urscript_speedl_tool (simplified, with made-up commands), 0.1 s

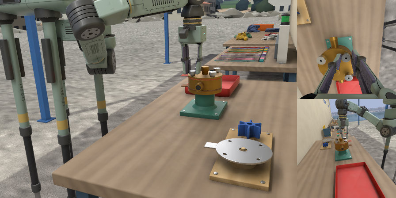R 147 186 973, 0 100 0, -85 0 53, 29. Base. Camera 350, -1 29 96, 100 5 0

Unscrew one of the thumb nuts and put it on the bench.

speedl(in_tool([-0.001, -0.004, 0.000, 0.01, 0.00, -2.03]), a=5)
rq_move(212)
set_base([0.000, 0.000, 0.00])
